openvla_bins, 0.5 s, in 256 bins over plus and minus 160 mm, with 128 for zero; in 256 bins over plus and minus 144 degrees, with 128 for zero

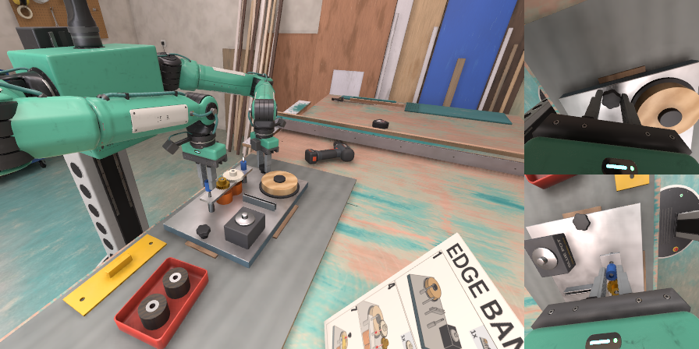R -149 24 709, 1 86 51, -88 -24 42, 19. L 7 -30 939, 0 86 51, 57 42 -71, 34. Base. Camera 1317, -1 -86 -51

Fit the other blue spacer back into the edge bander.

129 143 136 128 128 128 0 128 128 128 128 128 128 57 128 128 128
